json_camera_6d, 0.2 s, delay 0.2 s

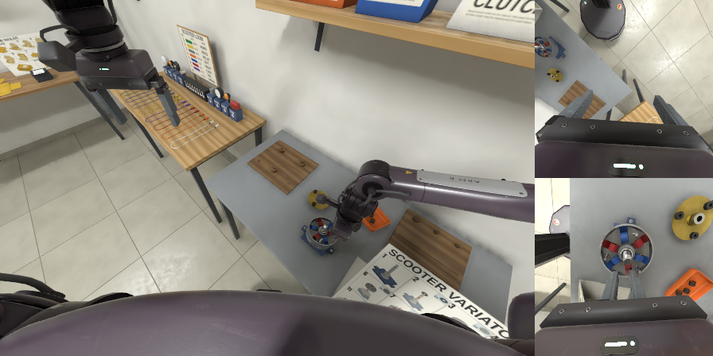R 234 186 620, 0 61 80, 46 -71 54, 19. L -258 -128 383, 0 61 79, -100 -4 3, 110. Base. Camera 756, 0 -61 -79
{"right": {"position": [0.234, 0.186, 0.620], "rotation": [-0.890, -0.361, 0.277, 0.456, -0.709, 0.539], "gripper": 0.019}, "left": {"position": [-0.258, -0.128, 0.383], "rotation": [-0.055, 0.793, -0.607, -0.999, -0.043, 0.034], "gripper": 0.110}, "base": [0.000, 0.000, 0.000]}

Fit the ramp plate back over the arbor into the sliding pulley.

{"right": {"position": [0.232, 0.168, 0.601], "rotation": [-0.890, -0.360, 0.279, 0.455, -0.708, 0.540], "gripper": 0.019}, "left": {"position": [-0.258, -0.128, 0.383], "rotation": [-0.055, 0.793, -0.607, -0.999, -0.043, 0.034], "gripper": 0.110}, "base": [0.000, 0.000, 0.000]}
